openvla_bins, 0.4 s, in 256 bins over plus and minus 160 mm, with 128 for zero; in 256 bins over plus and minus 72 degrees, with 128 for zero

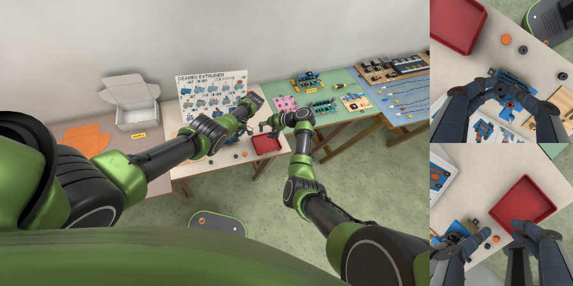R 275 -57 959, -19 35 92, 88 47 0, 33, tips 0 -26 146, 12 24 147, -12 24 147. L 120 -44 969, 2 42 91, -77 59 -26, 14, tips 0 16 143, 12 -15 145, -12 -15 145. Base. Head 13 63. Camera 964, 0 -45 -89

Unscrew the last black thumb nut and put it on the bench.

128 128 128 128 128 128 66 128 128 128 128 128 128 128 128 128 130 128 128 128 91 55 0 128 128 128 128 128 128 128 128 128 128 128 128 128 128
